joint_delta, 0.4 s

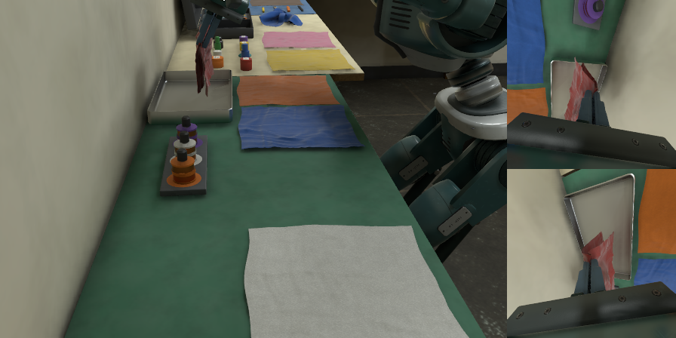R joints 91 47 -74 103 -101 83 -38, 541 -181 192, 43 18 -88, -90 -1 -44, 2. L joints 111 22 -100 93 -92 69 -19, 542 22 192, 42 -16 -89, 90 0 43, 2. Torso joints 268. Base. Camera 478 1162 449, -3 -89 -45, -100 4 -1

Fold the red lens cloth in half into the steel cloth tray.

R488514504424479452410498 L488414486385473464481498 T499 B500500500
